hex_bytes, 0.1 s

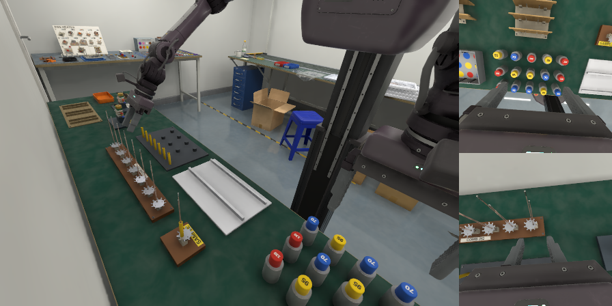R -345 348 682, -43 83 -36, -64 -1 77, 44. L 208 213 168, 0 100 0, -65 0 76, 110. Base. Camera 430, 3 54 84, 100 -6 0

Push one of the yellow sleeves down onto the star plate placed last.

7448747867F688C800D56800800800800800800000800800800
